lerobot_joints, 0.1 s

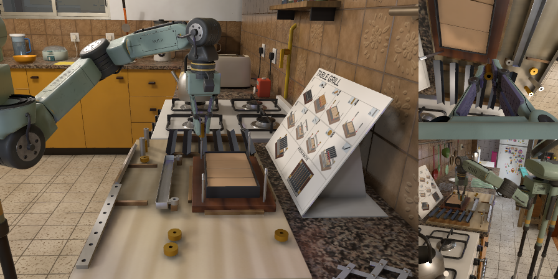R joints -54 116 74 96 -119 -102 -135, 694 1 119, -1 0 -100, -100 5 1, 13. Torso joints 580. Base. Camera 481 -860 401, 25 91 -34, 97 -26 1
{"j1.pos": -54.4, "j2.pos": 116.3, "j3.pos": 74.5, "j4.pos": 95.6, "j5.pos": -119.0, "j6.pos": -101.6, "j7.pos": -134.8, "grip.pos": 11, "t1.pos": 579.7, "forward.pos": 0.0, "left.pos": 0.0, "turn_left.pos": 0.0}

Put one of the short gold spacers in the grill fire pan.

{"j1.pos": -54.5, "j2.pos": 116.0, "j3.pos": 74.6, "j4.pos": 96.1, "j5.pos": -118.7, "j6.pos": -101.3, "j7.pos": -135.0, "grip.pos": 7, "t1.pos": 579.8, "forward.pos": 0.0, "left.pos": 0.2, "turn_left.pos": 0.0}
